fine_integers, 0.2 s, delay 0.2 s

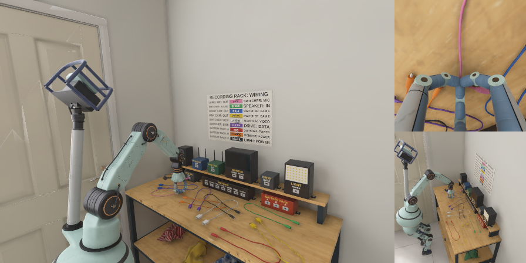R 495 114 18, 0 0 -100, 95 32 0, 1, tips 0 -8 133, 7 4 133, -8 4 133. Base. Camera -336 -857 628, 72 67 -15, 68 -73 -5
49537,11382,1765,18237,25549,-35,96,0,-827,13326,718,415,13319,-778,425,13322,0,0,0

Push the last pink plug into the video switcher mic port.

48649,11570,464,18249,25556,-35,0,0,88,12653,-530,-265,12351,420,-238,12378,4,0,0
